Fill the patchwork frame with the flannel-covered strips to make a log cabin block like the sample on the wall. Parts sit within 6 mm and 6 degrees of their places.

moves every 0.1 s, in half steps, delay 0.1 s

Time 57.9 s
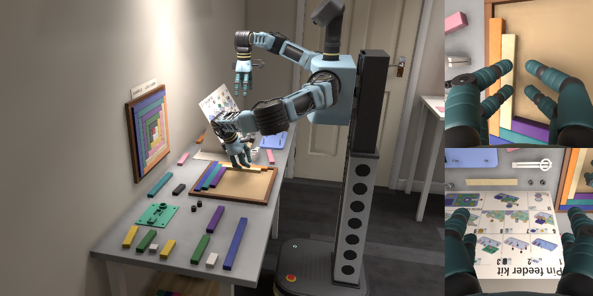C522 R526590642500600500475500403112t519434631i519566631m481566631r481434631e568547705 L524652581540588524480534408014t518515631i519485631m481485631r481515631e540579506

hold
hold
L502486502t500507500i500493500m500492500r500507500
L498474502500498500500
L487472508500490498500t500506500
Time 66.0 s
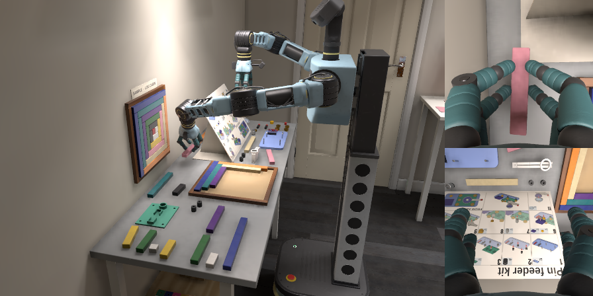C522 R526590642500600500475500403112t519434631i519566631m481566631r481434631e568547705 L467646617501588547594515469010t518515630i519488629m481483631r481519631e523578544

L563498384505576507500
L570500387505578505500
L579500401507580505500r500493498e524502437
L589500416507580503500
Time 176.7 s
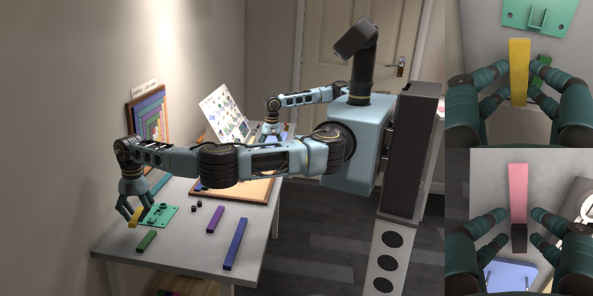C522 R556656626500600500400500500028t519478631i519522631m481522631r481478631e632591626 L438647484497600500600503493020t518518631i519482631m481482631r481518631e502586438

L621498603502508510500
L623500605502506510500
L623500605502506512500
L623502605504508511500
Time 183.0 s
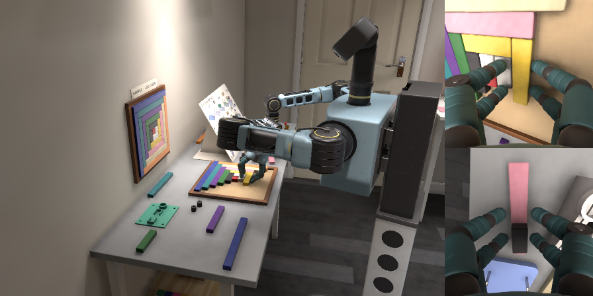C522 R556656626500600500400500500028t519478631i519522631m481522631r481478631e632590626 L527658567465593510590536475028t518522631i519478631m481478631r481522631e511588496

L493438485500500498500
L476444468
L450464442497500494500e465478437
L424482413496500490500e453482400
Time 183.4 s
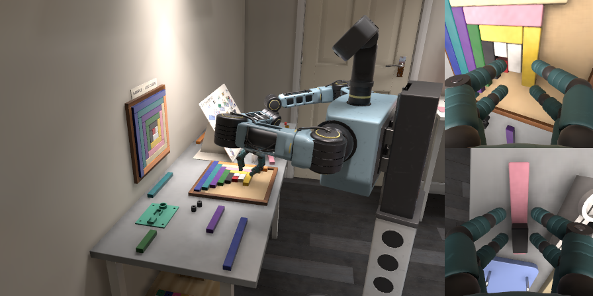C522 R556656626500600500400500500028t519478631i519522631m481522631r481478631e632590626 L525649564466594510590535475028t518522631i519478631m481478631r481522631e509584493

L407492394496500489500e450492375
L399498383496500489500e458496361
L396500380496498489500e473498363
L396500380494498487500
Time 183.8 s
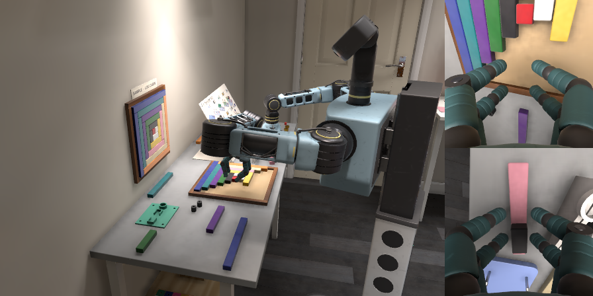C522 R556656626500600500400500500028t519478631i519522631m481522631r481478631e632590626 L509648547473596509592529474028t518522631i519478631m481478631r481522631e501582473

L396500380494498487500
L394500380496500487500
L394500380496500489500e515506386
L394500378496500489500e521502399
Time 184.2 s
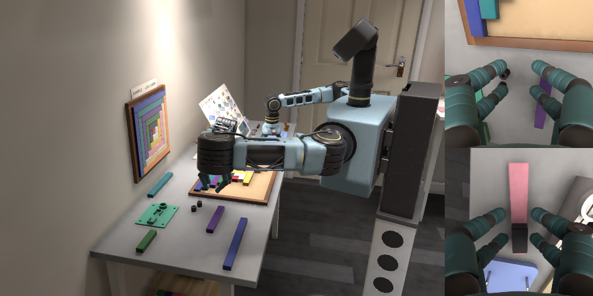C522 R556656626500600500400500500028t519478631i519522631m481522631r481478631e632591626 L491648526481598506594520474028t518522631i519478631m481478631r481522631e500583449

L396500380494500489500
L396500380494500489500
L397500382494500489500
L397500382496498489500
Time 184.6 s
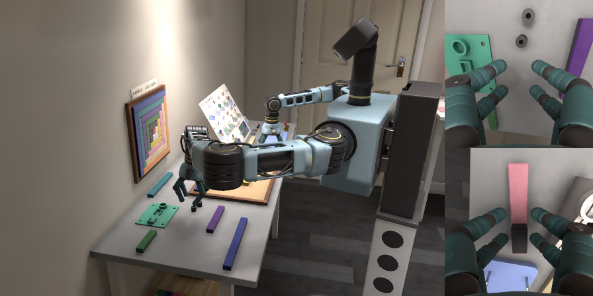C522 R556656626500600500400500500028t519478631i519522631m481522631r481478631e632590626 L473648505488599504596513473028t518522631i519478631m481478631r481522631e504584432

L397500382496498489500
L397500382496500489500e508500486
L404502388496500489500
L417506403494500491500
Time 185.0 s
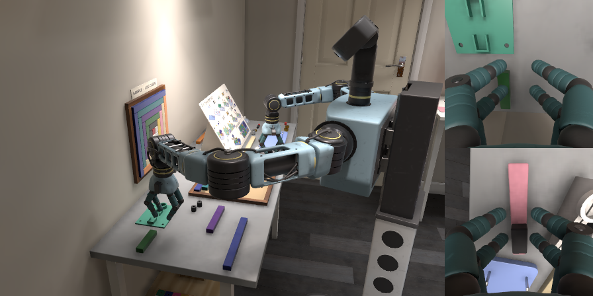C522 R556656626500600500400500500028t519478631i519522631m481522631r481478631e632590626 L455648484496600502596504474028t518522631i519478631m481478631r481522631e507585425

L439520427
L464540457498500498500
L484546480498500500500
L497538494
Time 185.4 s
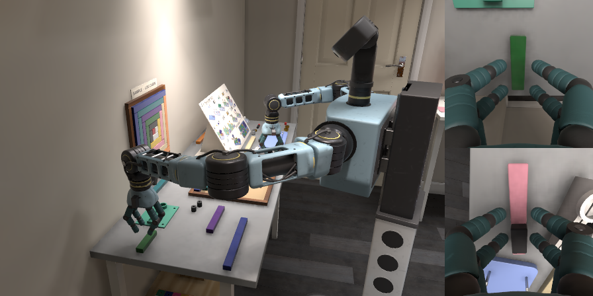C522 R556656626500600500400500500028t519478631i519522631m481522631r481478631e632590626 L445653472500600501596500474028t518522631i519478631m481478631r481522631e507586427

L500520500
hold
hold
hold
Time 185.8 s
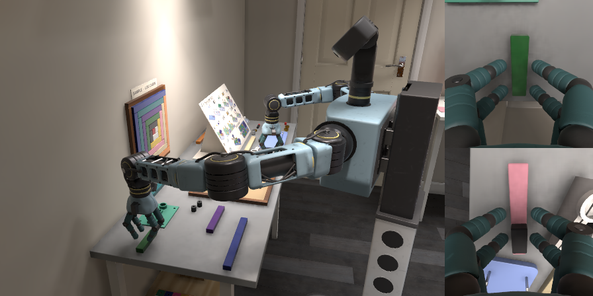C522 R556656626500600500400500500028t519478631i519522631m481522631r481478631e632590626 L445656472500600500596500474028t518522631i519478631m481478631r481522631e506588428

hold
hold
hold
L504498501
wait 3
R503500506
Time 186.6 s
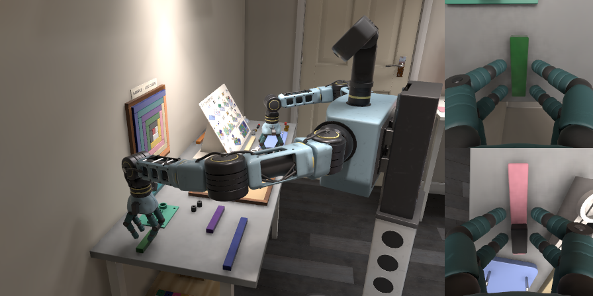C522 R556656626500600500400500500028t519478631i519522631m481522631r481478631e632590626 L445656472500600500596500474028t518522631i519478631m481478631r481522631e506588427

R502500512
R500500526
R500500536
R500506535
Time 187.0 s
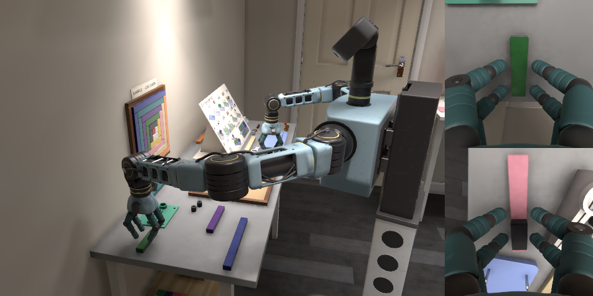C522 R556656629500600500400500500028t519478631i519522631m481522631r481478631e632591626 L445656472500600500596500474028t518522631i519478631m481478631r481522631e506588427

R502510524
R502508512
R501504506
hold
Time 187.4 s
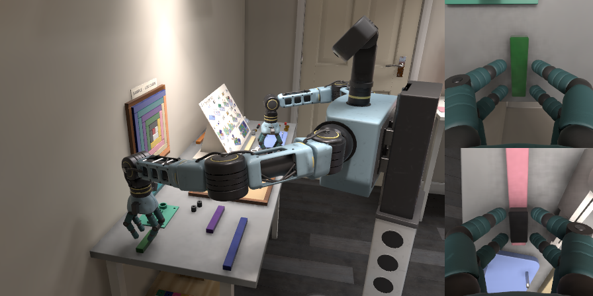C522 R556657633500600499400500500028t519478631i519522631m481522631r481478631e632591626 L445656472500600500596500474028t518522631i519478631m481478631r481522631e506588427

R502500500
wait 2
Rt500505500i500494500m500495500r500505500
hold
Rt500505500m500495500r500505500
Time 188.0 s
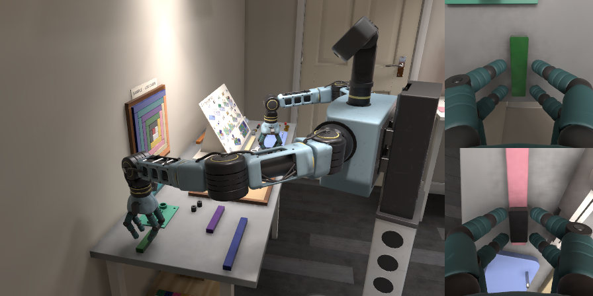C522 R556658633500600500400500500023t519480631i519519631m481520631r481480631e632591626 L445656472500600500596500474028t518522631i519478631m481478631r481522631e506588427

Rt500501499i500498499m500498499r500501499
Rt500504498i500492497m500494498r500506498
hold
R502492500i500493498
R502480500
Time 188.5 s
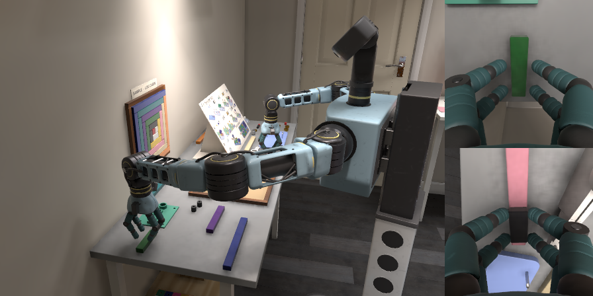C522 R556658633500600500400500500019t519482630i519518631m481518631r481482631e632591626 L445656472500600500596500474028t518522631i519478631m481478631r481522631e506588427

R499460496500498500500
R496438490500494498500
R487436470501484496500
R470454440501470492500
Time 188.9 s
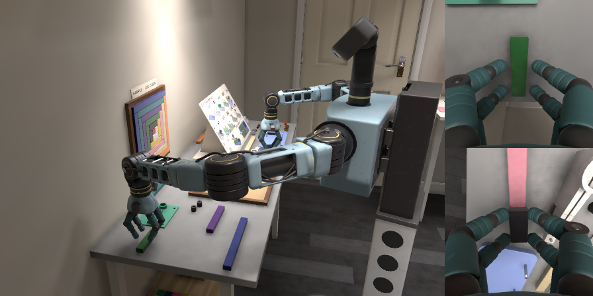C522 R556652633500600500400500498019t519482630i519518631m481518631r481482631e632590627 L445656472500600500596500474028t518522631i519478631m481478631r481522631e506588427

R452478407502452488500
R438492383504440485500e399492491
R429498368505432483500
R428500362507428483500
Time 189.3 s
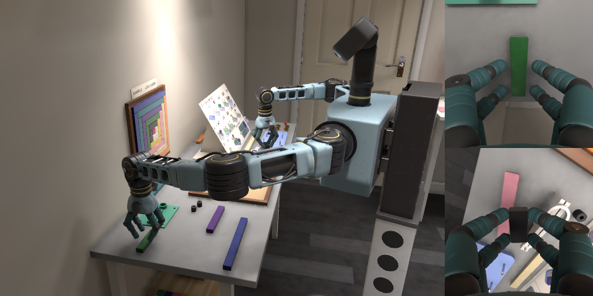C522 R548646619507600502404507474019t519482630i519518631m481518631r481482631e621588626 L445656472500600500596500474028t518522631i519478631m481478631r481522631e506588427

R430498360508426485500 L502498500
R429498358510426486500
R429500358510428488500e370494427
R429500358512428490500e375488412
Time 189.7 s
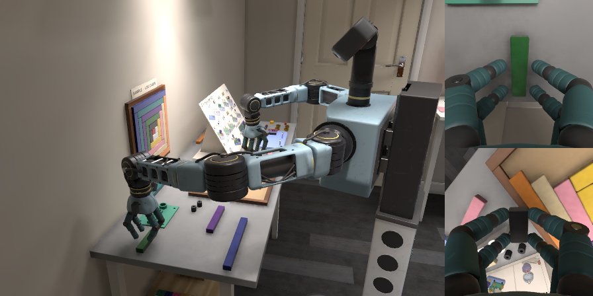C522 R536646595514598512425518436019t519482630i519518631m481518631r481482631e598588619 L445656472500600500596500474028t518522631i519478631m481478631r481522631e506588427

R432500359513428492500
R432500359515428493500
R435500367515432495500
R443504382514438498500
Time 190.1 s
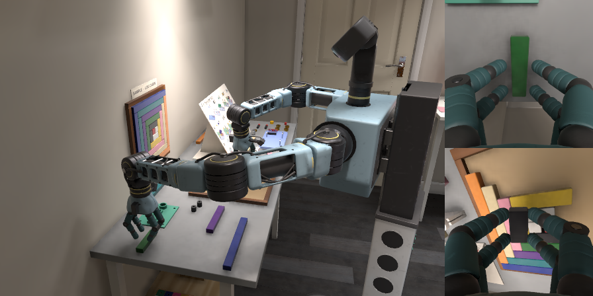C522 R523646570512596526461529413019t519482630i519518631m481518631r481482631e578586602 L445657472500600500596500474028t518522631i519478631m481478631r481522631e506588427

R459516412510452498500
R475534447504470501500
R488540478
R497534494500496502500
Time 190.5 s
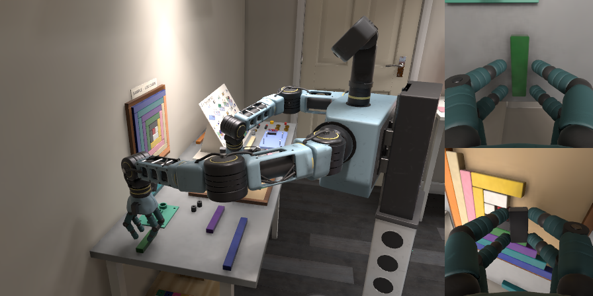C522 R514649553505593536490536407019t519482630i519518631m481518631r481482631e568587586 L445657472500600500596500474028t518522631i519478631m481478631r481522631e506588427

R502518500
hold
hold
R502500502
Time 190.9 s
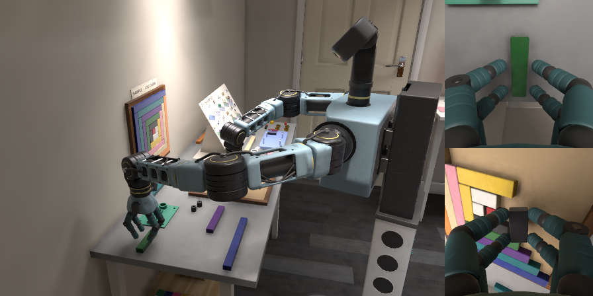C522 R514653552504593536491536407019t519482630i519518631m481518631r481482631e567589584 L445656472500600500596500474028t518522631i519478631m481478631r481522631e506588427

hold
hold
R502502500 L504508499
R504508499 L504518499
R504518499e499502496 L504526499
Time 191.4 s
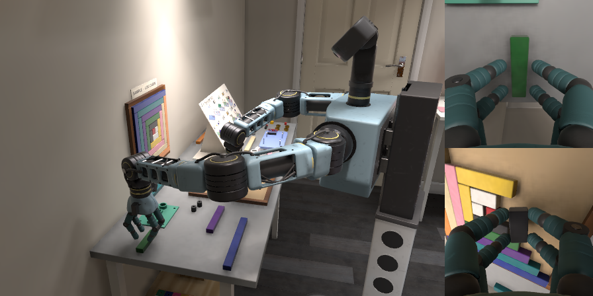C522 R514654552504593536491536407019t519482630i519518631m481518631r481482631e567590584 L445657472500600500596500474028t518522631i519478631m481478631r481522631e506588427

R504526501 L502528502
R502524502 L502518502
R505516503
R507508507
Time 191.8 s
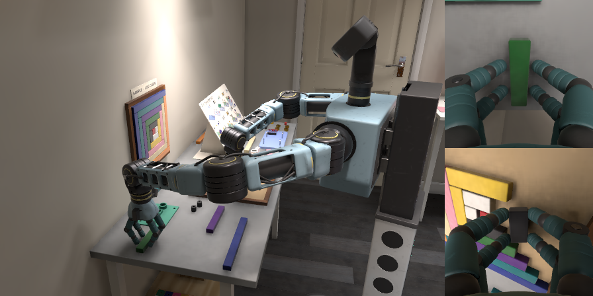C522 R514658552504593536491536407019t519482630i519518631m481518631r481482631e567591584 L445662472500600500596500474028t518522631i519478631m481478631r481522631e506589428

R508502509 L504498499
R508500511500504502500
R508498511500508502500
R506498511500514500500
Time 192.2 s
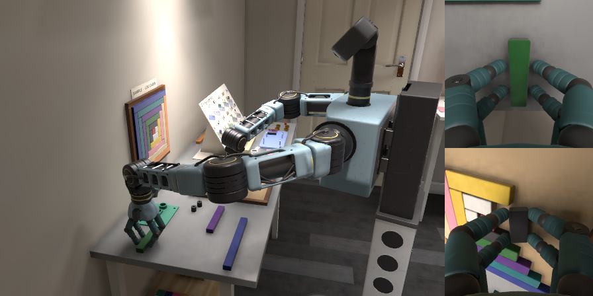C522 R515658554504593536490536407019t519482630i519518631m481518631r481482631e567591585 L445662472500600500596500474028t518522631i519478631m481478631r481522631e506589428

R506498511500516500500
R504500513500520500500
R505500515500518500500
R505500517500514500500
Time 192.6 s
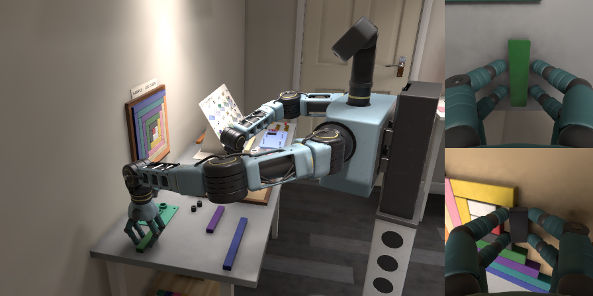C522 R515658556507593535480536409019t519482630i519518631m481518631r481482631e568591586 L445662472500600500596500474028t518522631i519478631m481478631r481522631e506589428

R505498517500510500500
R505498515
R504500513
R504500510
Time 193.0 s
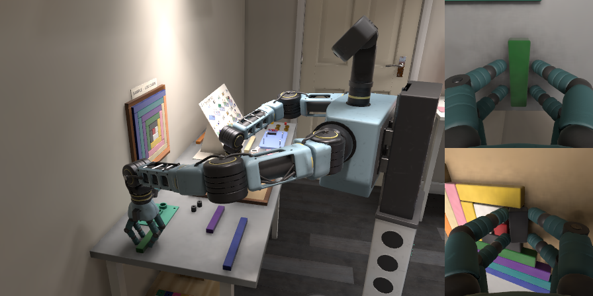C522 R516658559510593535475536410019t519482630i519518631m481518631r481482631e568592587 L445662472500600500596500474028t518522631i519478631m481478631r481522631e506589428

hold
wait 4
R504500501
R505500503
hold
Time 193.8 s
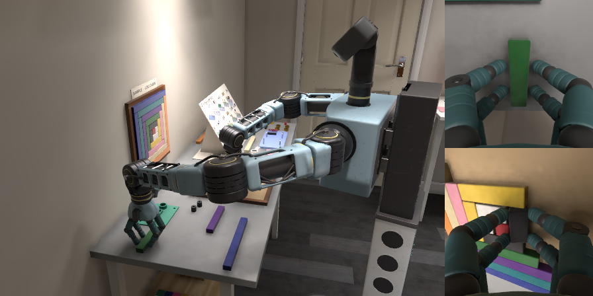C522 R516659560510593535475536410019t519482630i519518631m481518631r481482631e569592588 L445662472500600500596500474028t518522631i519478631m481478631r481522631e506589428

R504498501
hold
Rt500503500m500494498
hold
Rt500501500i500497499m500497499r500503499
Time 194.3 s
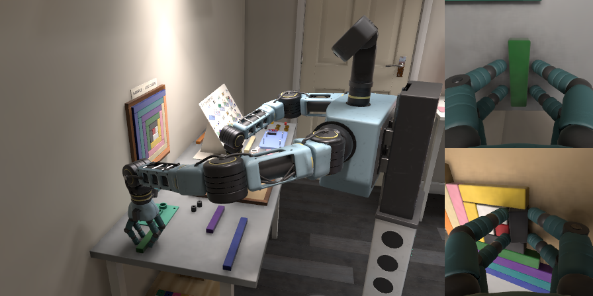C522 R516659560510593535475536410020t519482631i519517631m481518631r481482631e569592588 L445662472500600500596500474028t518522631i519478631m481478631r481522631e506589428

Rt500500499i500501500m500501500r500501500
Rt500498499i500503500m500503500r500498500
Rt500498500i500503500m500503500r500497500
Rt500498500
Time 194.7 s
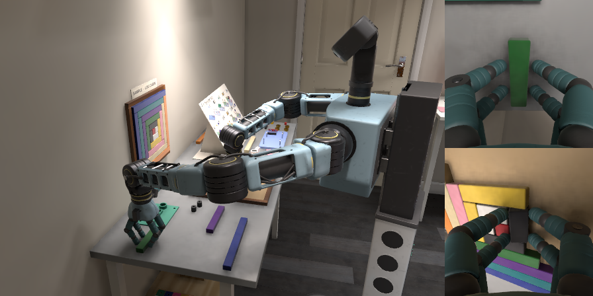C522 R516659560510593535475536410023t519480630i519520631m481520631r481481631e569592588 L445662472500600500596500474028t518522631i519478631m481478631r481522631e506589428

Ri500502500
R503500504t500499500i500502500m500501500r500499500
R503500508r500499500
R506498509
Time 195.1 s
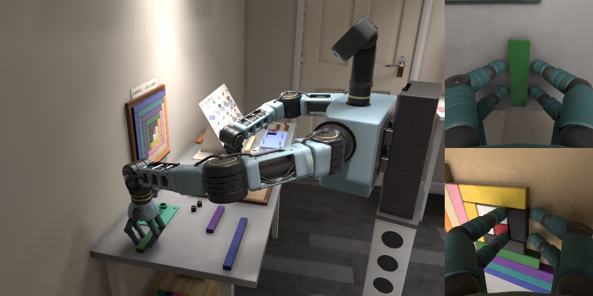C522 R516659560510593535475536410027t519479631i519522631m481522631r481479631e569592588 L445662472500600500596500474028t518522631i519478631m481478631r481522631e506589428

R506498509
R505496505
R502494502
R502488498
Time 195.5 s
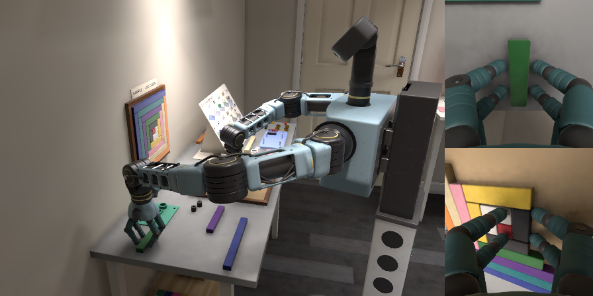C522 R516658561510593535475536410028t519478631i519522631m481522631r481478631e570592589 L445662472500600500596500474028t518522631i519478631m481478631r481522631e506589428

R502482498
R502482498
hold
hold
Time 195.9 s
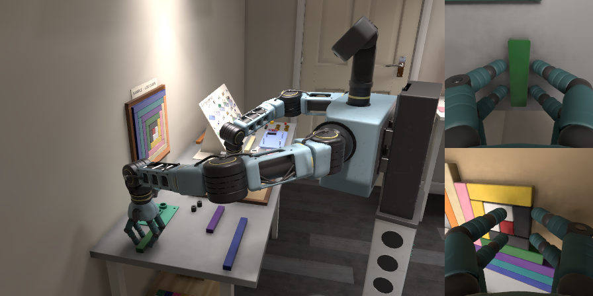C522 R516656561510593535475536410028t519478631i519522631m481522631r481478631e569591589 L445662472500600500596500474028t518522631i519478631m481478631r481522631e506589428

hold
hold
R504484501 Lt500496500i500505500m500504500r500496500
R505470503 L502496502
R508458511498506500500 L502486502t500496500m500504500r500496500
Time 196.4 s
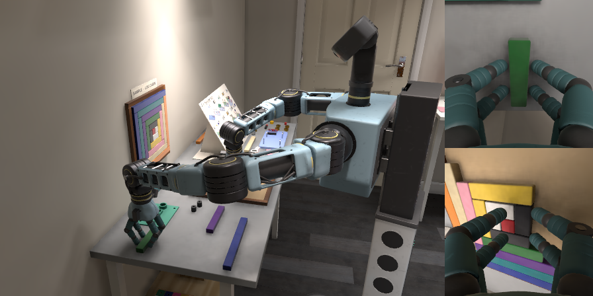C522 R516654561510593535475536410028t519478631i519522631m481522631r481478631e569590590 L445662472500600500596500474024t518520631i519480631m481480631r481521631e506589428

R516456524496512501500 L504470501t500496500i500504500m500504500r500496500
R536466555492530503500e534484555 L505442503t500499499i500503499m500502499r500498499
R555480586487548506500e559490583 L510418509500504500500t500497499i500507498m500506498r500494498e500486498
R570492614483564509500e586498603 L527420528501516504500e507474491
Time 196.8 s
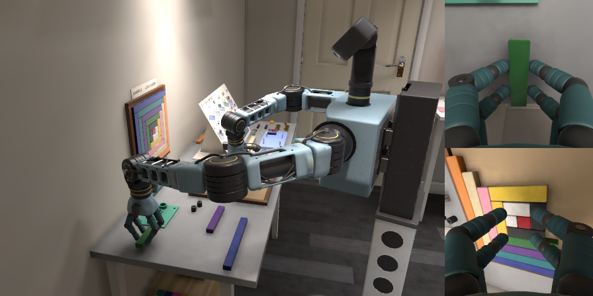C522 R520648566512594531465533412028t519478631i519522631m481522631r481478631e572587594 L445656472500600500596500474021t518519631i519482631m481481631r481519631e506588427

R581498628484572511500 L549440552501530506500e506480489
R586498636484576513500 L575466581504544510500e506484489
R588500637484578515500 L594486600506556511500e503492495
R588498635487578516500 L604496610508562511500
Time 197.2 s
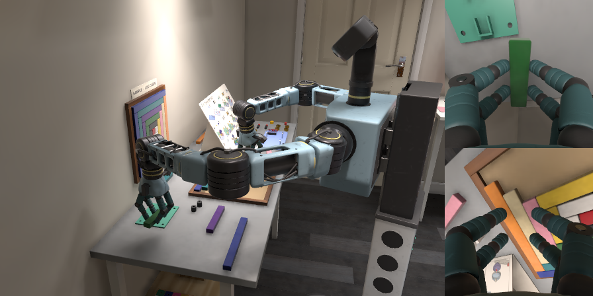C522 R533647588514598515429521432028t519478631i519522631m481522631r481478631e590587613 L454646482496600502590505456020t518519631i519483631m481482631r481518631e508585425

R588500635489578516500 L607500616510566510500
R585498634491576518500 L607500618512566510500
R583500630493574519500 L607500618514568508500
R571508610497564517500 L607500618514568508500e481500542
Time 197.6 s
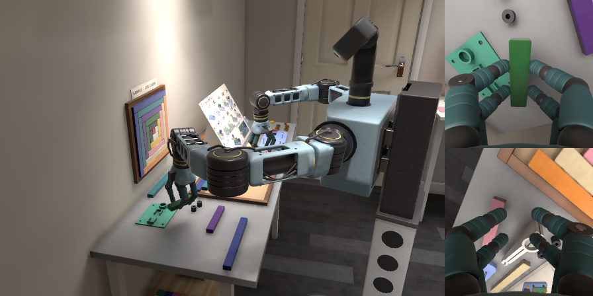C522 R547647612507600502405508471028t519478631i519522631m481522631r481478631e615589625 L471646503490599510565514425020t518519631i519483631m481482631r481518631e507584426

R557520586500550512500 L607500616515568506500e478496552
R535538553501530506500 L607502616515566504500e476498565
R518548525 L605502616516566501500e477502571
R507540507 L605502616516568501500e479506579
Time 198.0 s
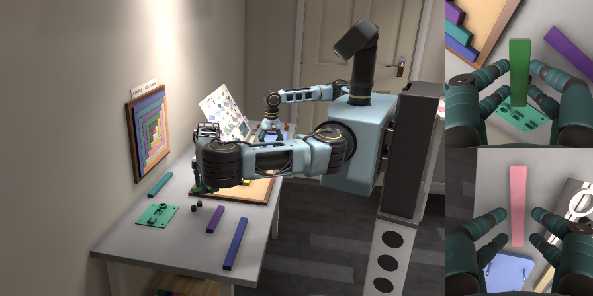C522 R556652626500600500400500499028t519478631i519522631m481522631r481478631e632590627 L489646523492598521530522407020t518519631i519483631m481482631r481518631e503584435

R502522500 L603500616518568501500e482510586
R502506498500500502500 L602498613518564499500e486512587
L595502604516560497500e491516591
L573516581513546496500e496518572
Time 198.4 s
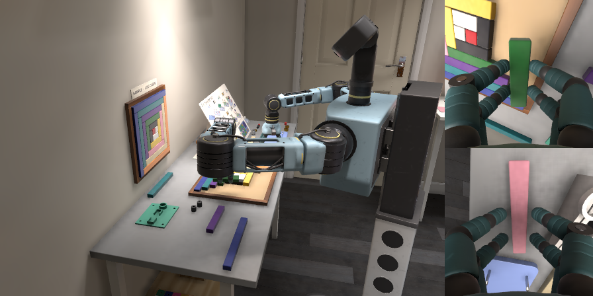C522 R556656626500600500400500499028t519478631i519522631m481522631r481478631e632591626 L507646544502595531493531405020t518519631i519483631m481482631r481518631e500585449

L550530554510532496500
R500498498 L527538528
L512536510504508499500
L504526501
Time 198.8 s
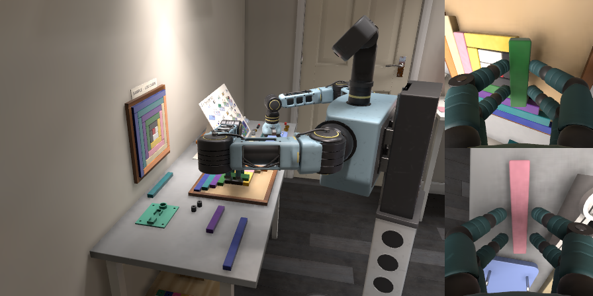C522 R556656627500600500400500499028t519478631i519522631m481522631r481478631e633591626 L515651553510594534476535409020t518519631i519483631m481482631r481518631e499588459

hold
hold
hold
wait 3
R499498496 L499498496
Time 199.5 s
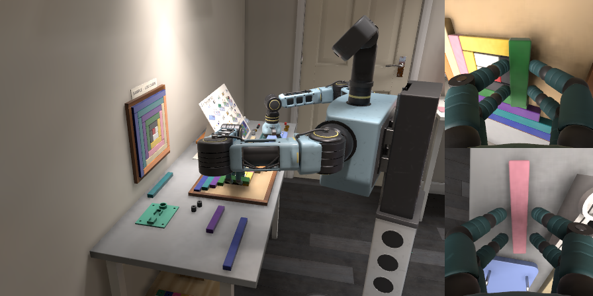C522 R556656626500600500400500499028t519478631i519522631m481522631r481478631e633591626 L515654554510593535475536410020t518519631i519483631m481482631r481518631e499590460

hold
R499498496
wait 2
R502510498 L500504498500498500500
R502520498 L499510496500498498500
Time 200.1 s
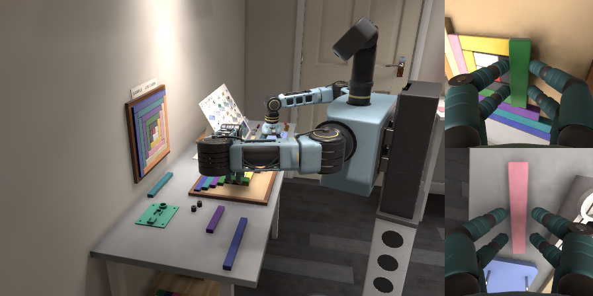C522 R556656626500600500400500499028t519478631i519522631m481522631r481478631e632591626 L515653553510593535475536410020t518519631i519483631m481482631r481518631e499590459

R502530498 L500520498
R502528498 L498526498
R502520498 L496524503
L494516503
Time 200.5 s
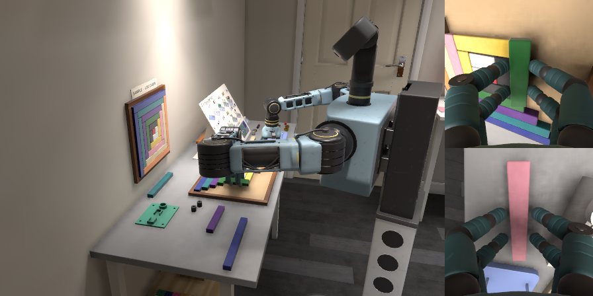C522 R556660626500600500400500499028t519478631i519522631m481522631r481478631e632592626 L515656554510593534476536410020t518519631i519483631m481482631r481518631e499591460

L496508503
hold
R500498498
hold
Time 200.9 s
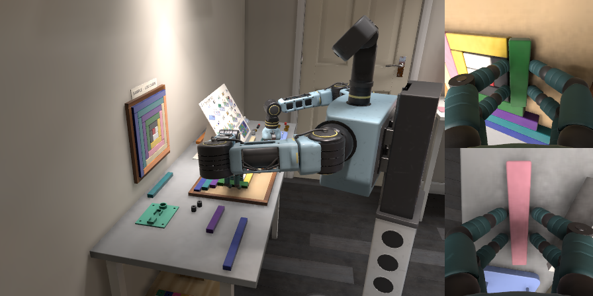C522 R556662626500600500400500499028t519478631i519522631m481522631r481478631e632593626 L514659554510593534476536410020t518519631i519483631m481482630r481518631e500592461

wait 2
Rt500504500i500495500m500496500r500505500 Li500504498m500503499r500496499
Lt500499500i500501500m500501500r500499500
Ri500495500m500496500 Lt500501500i500499500m500499500r500501500
Rt500504500i500498500m500496500r500504500 Lt500503500i500497500m500497500r500503500
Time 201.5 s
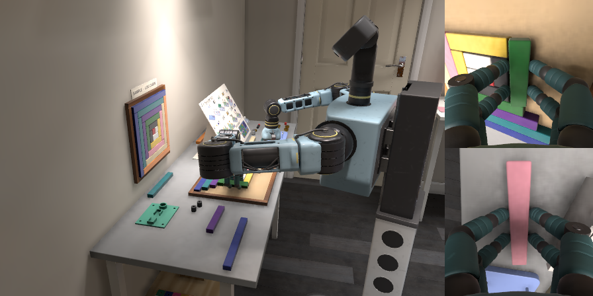C522 R556662626500600500400500499022t519481631i519519631m481519631r481481631e632593626 L514659554510593534476536410021t518519631i519482631m481482631r481519631e500592461

Rt500502500i500495499m500496499r500504499
Rt500503499i500492498m500494498r500507498
R502498498 Li500498500
R502486498r500506498 L502498502i500498500m500499500r500501500
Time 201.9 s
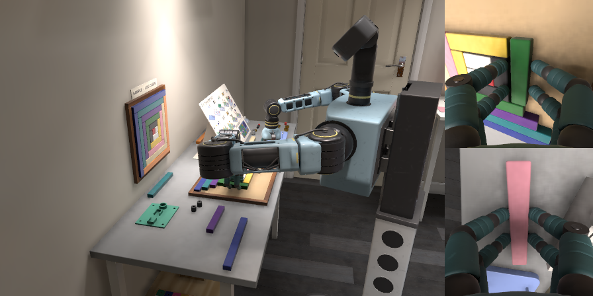C522 R556662626500600500400500499020t519482631i519518631m481518631r481482631e632593626 L514659554510593534476536410026t518522631i519479631m481479631r481521631e500592461

R502470498i500494498 L503498506
R499440496 L503498508
R498420488500502502500e500474502 L503498506
R489422461501506506500 L502496502m500499500
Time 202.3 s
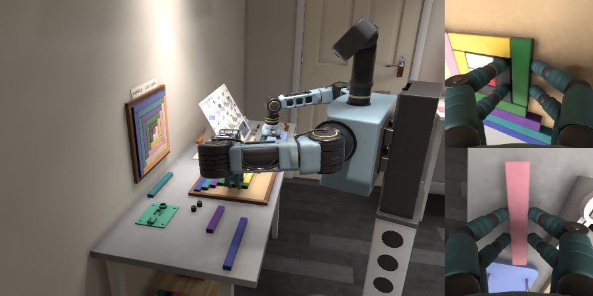C522 R556655626500600500400500499020t519482631i519518631m481518631r481482631e632592626 L514659556510593534476536410028t518522631i519478631m481478631r481522631e500592462

R478444433500508510500 L501488496
R466468396501512516500 L501464494
R458486371501516520500 L499442492500502500500
R453496356502518524500 L495440481496514501500
